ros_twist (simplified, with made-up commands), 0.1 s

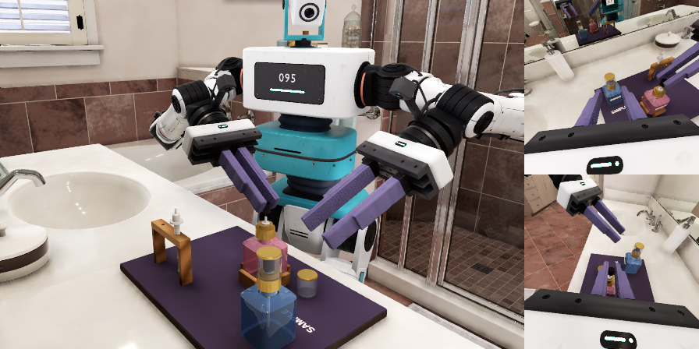R 577 207 1049, 29 81 -52, 94 -34 0, 15. L 633 332 1056, 68 -48 -55, -57 -82 0, 46. Base. Camera 1109 541 1295, -80 -51 -31, -54 84 1

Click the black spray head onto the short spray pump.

right_twist: {linear: {x: -0.004, y: -0.005, z: -0.055}, angular: {x: -0.04, y: -0.01, z: 0.00}}
right_gripper: {position: 0.000}
left_twist: {linear: {x: 0.000, y: 0.000, z: 0.000}, angular: {x: 0.00, y: 0.00, z: 0.00}}
left_gripper: {position: 0.046}
cmd_vel: {linear: {x: 0.000, y: 0.000}, angular: {z: 0.00}}
